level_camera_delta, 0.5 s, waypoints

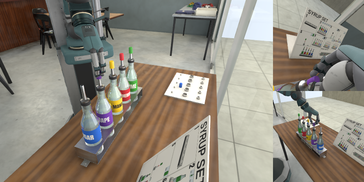R -123 225 474, 0 100 0, 37 0 -93, 10, tips 15 34 124, 24 58 125, 6 60 126. Base. Camera 506, 0 54 84, 100 1 0

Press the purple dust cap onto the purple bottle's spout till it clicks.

R500485500500500500501t500498500i500502500m500502500 B500500500
